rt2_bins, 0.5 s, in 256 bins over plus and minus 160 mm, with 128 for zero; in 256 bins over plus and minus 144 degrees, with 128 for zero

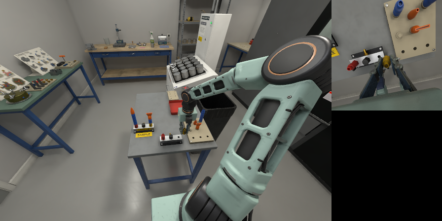R 437 -58 78, 0 -1 -100, -3 -100 1, 24. Base. Camera 3 124 662, 74 -10 -67, -14 -99 0

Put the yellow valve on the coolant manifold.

0 130 150 113 128 128 128 255 128 128 128
